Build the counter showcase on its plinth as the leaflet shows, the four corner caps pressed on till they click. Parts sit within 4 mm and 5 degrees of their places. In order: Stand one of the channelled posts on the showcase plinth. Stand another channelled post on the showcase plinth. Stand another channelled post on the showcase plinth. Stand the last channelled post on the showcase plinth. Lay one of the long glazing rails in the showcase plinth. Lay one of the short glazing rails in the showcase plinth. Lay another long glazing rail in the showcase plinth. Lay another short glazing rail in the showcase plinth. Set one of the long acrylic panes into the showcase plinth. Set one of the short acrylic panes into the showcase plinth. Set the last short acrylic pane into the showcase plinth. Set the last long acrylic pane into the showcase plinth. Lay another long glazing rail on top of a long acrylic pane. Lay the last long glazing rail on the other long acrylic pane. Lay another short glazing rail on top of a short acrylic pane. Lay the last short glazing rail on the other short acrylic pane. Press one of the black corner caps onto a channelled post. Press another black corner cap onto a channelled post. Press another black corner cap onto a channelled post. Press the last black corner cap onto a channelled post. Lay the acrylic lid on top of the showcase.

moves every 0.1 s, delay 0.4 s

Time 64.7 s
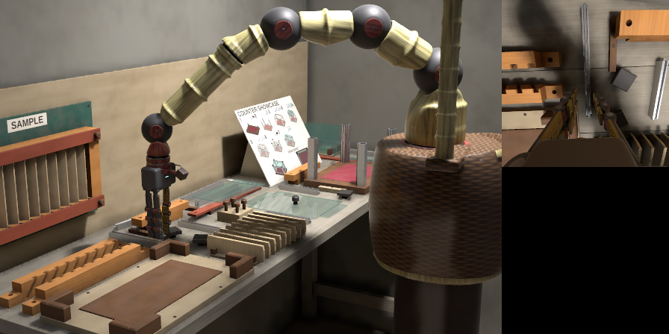C515 R438671714500600501552500585034e522535718

hold
hold
hold
hold
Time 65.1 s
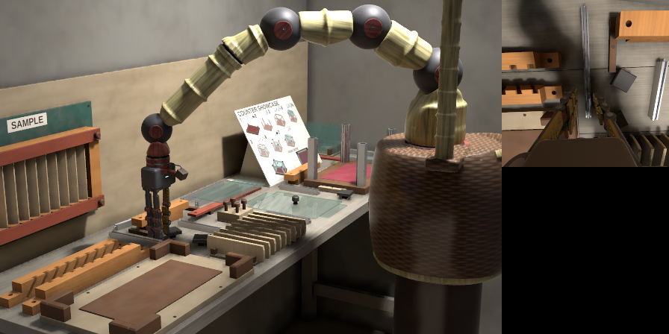C515 R438671715500600501552500585034e522535718

R501507504
R502517507499500500500
R502523506
R501521503
R501512501
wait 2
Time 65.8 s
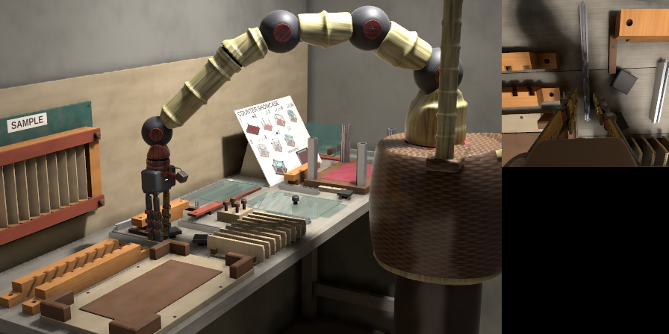C515 R438677716500600500552500585034e521540719

R503498500500500500466
hold
hold
hold
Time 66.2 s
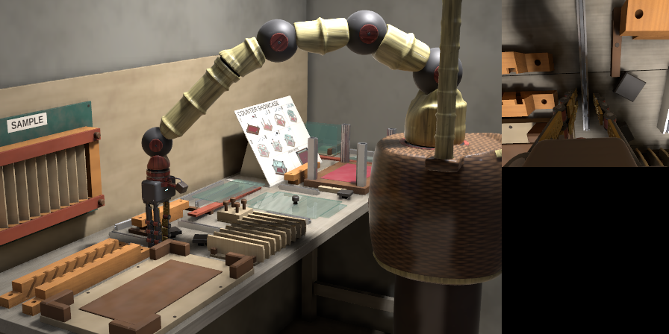C515 R438681716500600500552500585034e520543719

hold
hold
hold
hold
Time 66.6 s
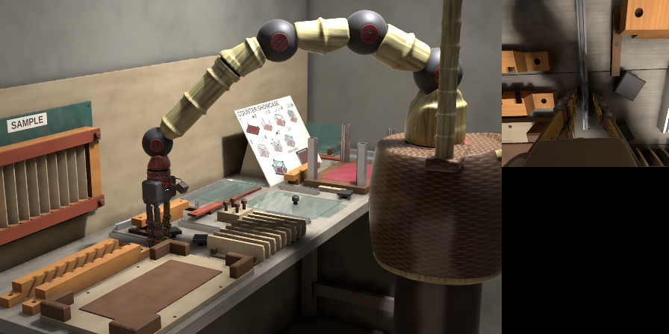C515 R438681716500600500552500585026e520543719

hold
hold
hold
hold
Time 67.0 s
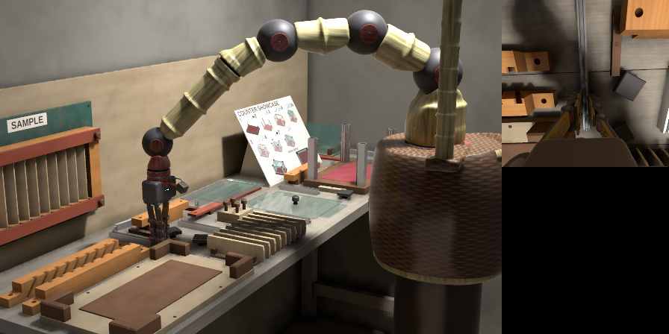C515 R438681716500600500552500585013e520543719

hold
hold
hold
hold
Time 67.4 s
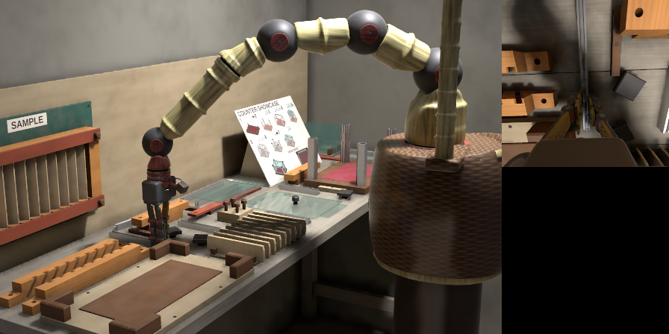C515 R438681716500600500552500585013e520543719

R502491501
R502484501
R502473501
R504467502
R508462507
R513461515
R520462524
R525465532
